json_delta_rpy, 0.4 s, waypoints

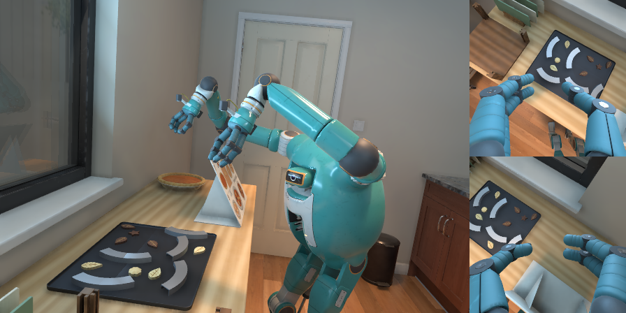R 581 -236 349, 54 7 -84, 16 -99 3, 43, tips 0 -30 129, 12 30 130, -12 30 130. L 578 243 345, 54 2 -84, 1 -100 -1, 44, tips 0 31 146, 12 -30 146, -12 -30 146. Base. Camera 879 1038 496, -40 -90 -17, -92 39 10

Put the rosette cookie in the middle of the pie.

{"right": {"position": {"x": -0.7, "y": -0.9, "z": 0.1}, "rotation": {"roll": 0.1, "pitch": -0.1, "yaw": 0.0}, "thumb": {"thumb_x": 0.0, "thumb_y": 0.2, "thumb_z": -0.1}, "index": {"index_x": 0.0, "index_y": 0.3, "index_z": 0.1}, "middle": {"middle_x": 0.0, "middle_y": 0.3, "middle_z": 0.1}}, "left": {"position": {"x": -0.7, "y": -0.9, "z": 0.4}, "rotation": {"roll": 0.1, "pitch": 0.0, "yaw": 0.0}, "thumb": {"thumb_x": 0.0, "thumb_y": 0.3, "thumb_z": 0.1}, "index": {"index_x": 0.0, "index_y": -0.4, "index_z": 0.1}, "middle": {"middle_x": 0.0, "middle_y": -0.4, "middle_z": 0.1}}, "base": {"forward": 12.5, "left": 34.0, "turn_left": 3.6}}
